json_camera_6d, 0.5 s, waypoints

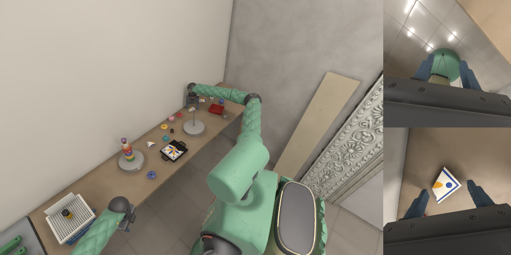R 8 -174 1732, 1 70 71, 100 6 -7, 79. L -311 487 987, 1 70 71, 24 -69 68, 52. Base. Camera 1139, -1 -70 -71
{"right": {"position": [0.008, -0.174, 1.732], "rotation": [0.091, -0.708, 0.700, 0.996, 0.061, -0.068], "gripper": 0.079}, "left": {"position": [-0.311, 0.487, 0.987], "rotation": [-0.970, -0.169, 0.174, 0.242, -0.694, 0.678], "gripper": 0.052}, "base": [0.000, 0.000, 0.000]}

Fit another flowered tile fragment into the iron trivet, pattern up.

{"right": {"position": [0.008, -0.167, 1.738], "rotation": [0.085, -0.707, 0.702, 0.996, 0.055, -0.065], "gripper": 0.056}, "left": {"position": [-0.311, 0.487, 0.987], "rotation": [-0.970, -0.169, 0.174, 0.242, -0.694, 0.678], "gripper": 0.052}, "base": [0.000, 0.000, 0.000]}
